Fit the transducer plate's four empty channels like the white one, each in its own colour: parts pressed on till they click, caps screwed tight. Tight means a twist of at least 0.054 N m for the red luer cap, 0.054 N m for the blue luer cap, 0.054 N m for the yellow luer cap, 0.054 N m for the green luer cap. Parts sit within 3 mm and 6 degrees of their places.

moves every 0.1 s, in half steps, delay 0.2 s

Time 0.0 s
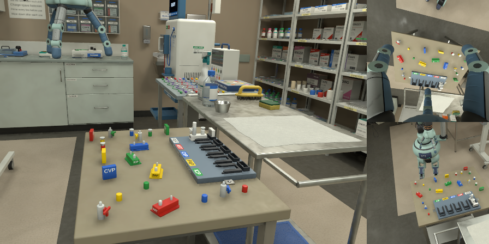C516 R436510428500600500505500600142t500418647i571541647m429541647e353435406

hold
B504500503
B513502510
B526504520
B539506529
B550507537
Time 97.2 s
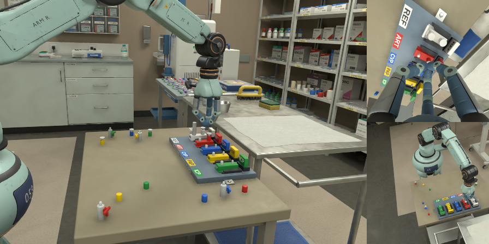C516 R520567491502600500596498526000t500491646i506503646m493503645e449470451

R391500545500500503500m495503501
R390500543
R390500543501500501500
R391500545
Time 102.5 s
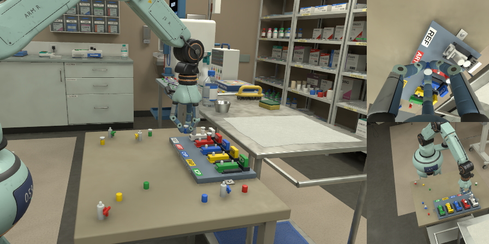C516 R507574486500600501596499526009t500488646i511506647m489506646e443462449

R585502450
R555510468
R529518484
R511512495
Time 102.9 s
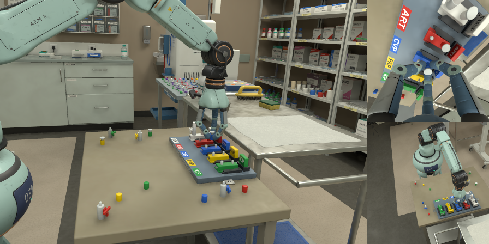C516 R526575475500600501596499526009t500487646i511506647m489506646e454472444

hold
R500500500
hold
hold
hold
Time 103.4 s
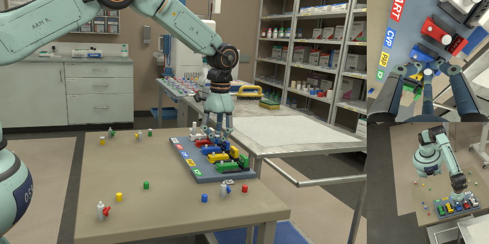C516 R528577473501600501596499526009t500487647i511506647m489506646e456475444

hold
R497502503497500497500
R496502504496500496500
hold
R500502500499500499500
R501504499
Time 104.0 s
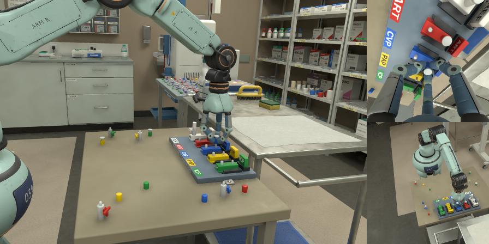C516 R528577474503600499596498527009t500487647i511506647m489506646e455474444

R501506499
R501508499
R501508499
R500506500
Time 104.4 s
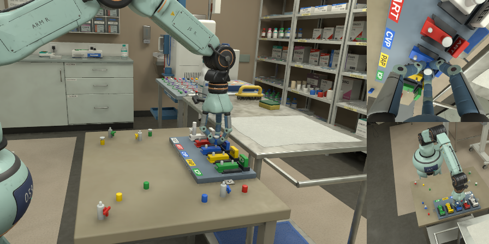C516 R528578474503600498596497527009t500487647i511506647m489506646e456475444

R500502500
hold
hold
R500502500t500508496m509494495
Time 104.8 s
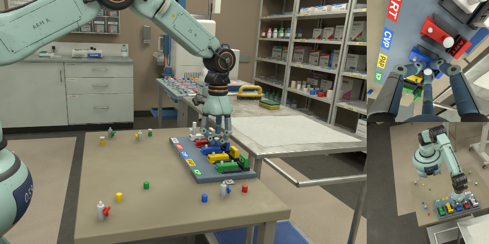C516 R528579474503600498596497527009t500487647i511506647m489506646e456475445

R500506500t500506497i493496496m507496496
Rt500502499i498499499m502499499
Rt500499500i501501500m499501500
Rt500497500i503501500m497502500
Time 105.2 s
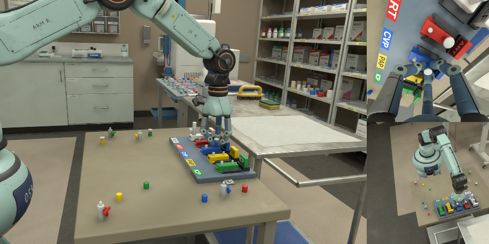C516 R528580474503600498596497527010t500487646i511506647m489506646e456476445

Rt500495500i504502500m496502500
Rt500494500i505503500m495503500
Rt500497500i503502500m497502500
hold
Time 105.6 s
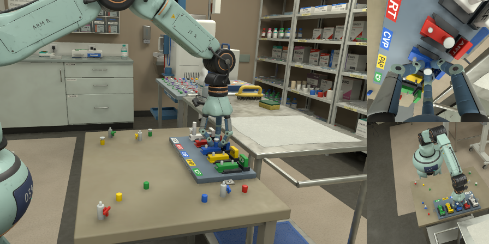C516 R528580474503600498596497527017t500483647i514508647m486508646e456476445

R500498500
R500484500501500501500
R500468500503500503500t500504500i496498500m504497500
R501468499503500503500t500504499i495497498m504497498
R501478499503500503500t500504500i497498500m503498500
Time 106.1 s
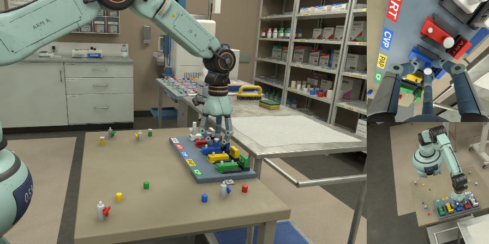C516 R528579474503600499596498527022t500481647i516509647m483510646e456475444

R500490500t500503499i495498498m504498498
Rt500501501i500500501m501500501
Rt500503499i496498498m504498499
Rt500503500i498499501m502499501
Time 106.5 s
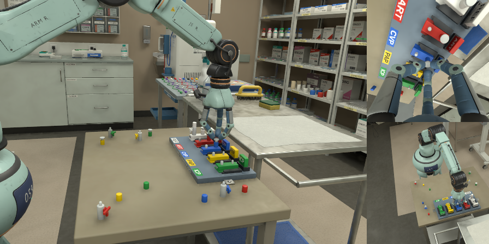C516 R528573474501600501596499527013t500486646i512507646m487507646e455473443

Rt500505500i497498501m503498501
Ri498499501m502498501
Rt500504500i496498500m504498500
Rt500504500i495497500m505497500
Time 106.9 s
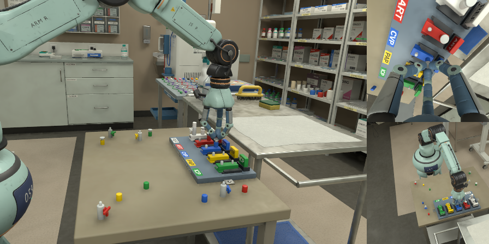C516 R528573474501600501596499527006t500489646i509505647m490506646e455473443

Rt500504500
R500504500t500503499i496497498m504498498
R500510500t500505497i494496496m506496496
R500516500t500506497i493496496m507496496
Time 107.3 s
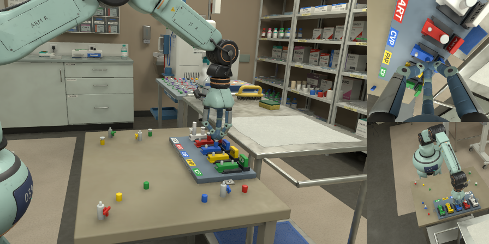C516 R528573474501600501596499527000t500492647i507504648m493504648e455473443

R500522500
R500526500t500508497i491495495m510495495
R499528499t500509496i490495495m511494494
R500530500t500510495i490494494m512494493
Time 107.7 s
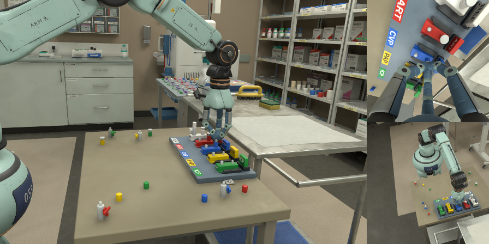C516 R528574474502600501596498527000t500492647i506503647m493504647e456474443

Rt500511495i488493494m513493493
Rt500511494i487493493m514492491
Rt500512494i487492492m515492491
Rt500513493i486492491m516491490
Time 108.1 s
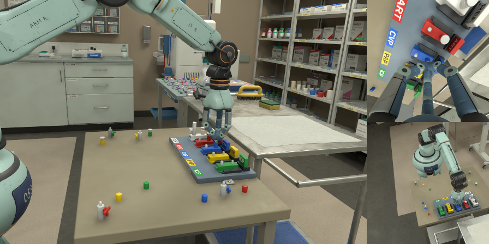C516 R528574474502600501596498527000t500493647i505503646m493504647e456474443

hold
R501520501
R501500501
R484480504t500511494i488493493m514492491
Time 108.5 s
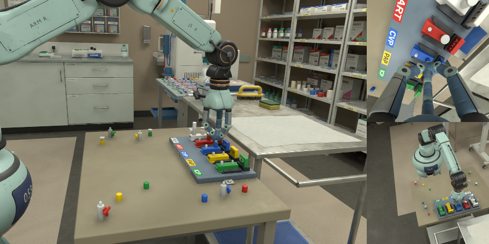C516 R528574474502600501596498527000t500493647i505503646m493504647e456474443

R456462509t500501497i498499497m504498495
R423460515t500489500i509505500m492505499
R398480520t500486500i513507500m488507500
R383496522t500488501
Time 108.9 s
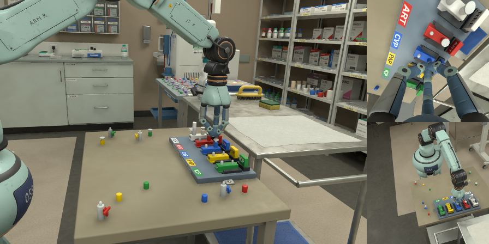C516 R524570475501600501596499527000t500493646i506503646m493504647e452469443

R380500522
R379500523
R379500523
R379500523
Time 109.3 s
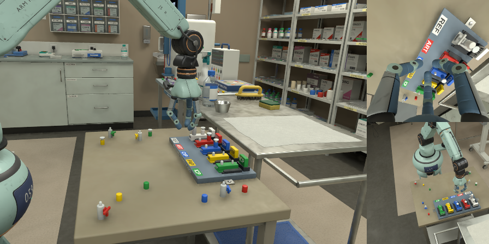C516 R500568479502600501596498527025t500479647i517510646m483510647e438455443

R379498523500500503500
R379500523
R379500523
R382502523
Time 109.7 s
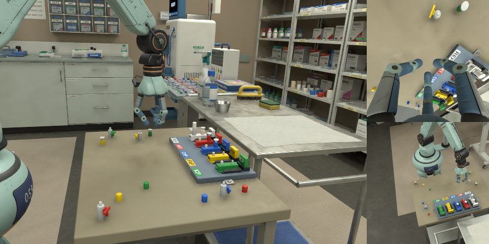C516 R474568485502600501596498527027t500479647i518510646m482511647e425446443

R380502522
R390516521
R406538520
R436552514
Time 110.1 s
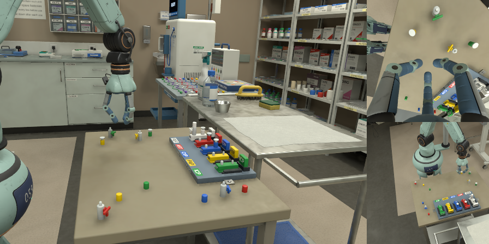C516 R448568490502600500596498526027t500479647i518510646m482511647e414440443

R469546508
R489532502
hold
hold
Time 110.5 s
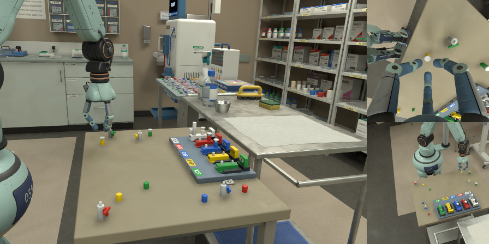C516 R434577493501600500596499527027t500479647i518510646m482511647e412442449

hold
hold
hold
R501520499
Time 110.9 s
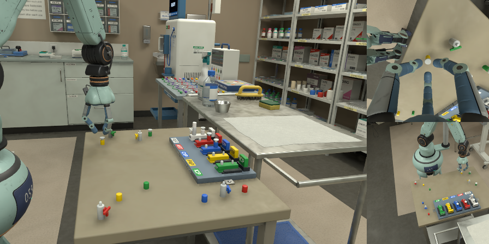C516 R434579493501600500596499527027t500479647i518510646m482511647e413443450

R501538499
R503542500
R501536501
R500524500
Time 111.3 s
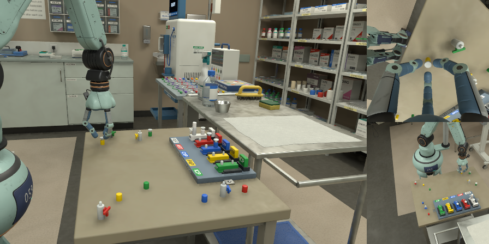C516 R434584493501600500596499526027t500479647i518510646m482511647e415445453

R499512499
R500504500
hold
Rt500505500i496498500m505497500
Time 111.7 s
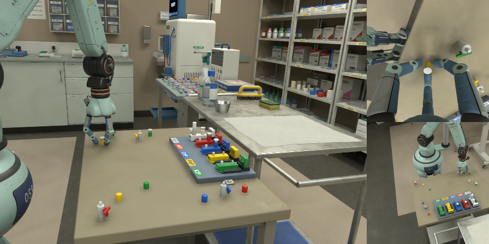C516 R434588493501600500596499526027t500479647i518510646m482511647e417448457

hold
Rt500505500m505497500
Rt500505500i496498500m505497500
Rt500505500i496498500m505497500
Rt500505500i496498500m505497500
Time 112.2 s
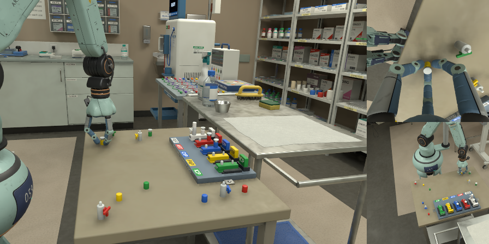C516 R434588493501600500596499527018t500483647i515509646m486508647e417448457

Rt500502500i499500500m502499499
Rt500504497i495497497m506497496
Rt500507495i490494494m510494493
Rt500510494i487492492m513492492
